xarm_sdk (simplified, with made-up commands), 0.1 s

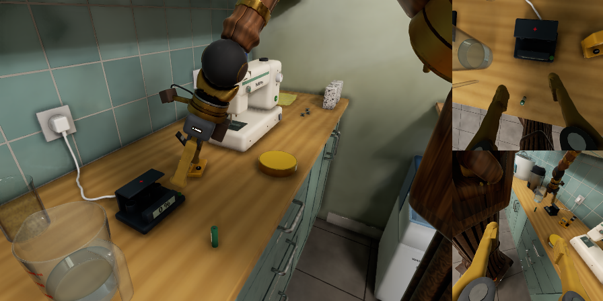R 347 -88 310, -36 85 -38, 92 40 3, 100. L 282 506 157, 7 36 -93, 96 -28 -4, 73. Camera -139 477 416, 87 -10 -48, -12 -99 -1
right.set_servo_cartesian([346.9, -87.6, 310.2, 175.6, -67.5, 117.5])
right.set_gripper_position(850)
left.set_servo_cartesian([282.3, 505.9, 156.7, -177.5, -21.6, 72.6])
left.set_gripper_position(622)

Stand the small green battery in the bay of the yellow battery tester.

right.set_servo_cartesian([346.8, -87.4, 310.2, 175.6, -67.5, 117.5])
left.set_servo_cartesian([275.6, 495.0, 147.1, -174.8, -24.9, 82.1])
left.set_gripper_position(588)
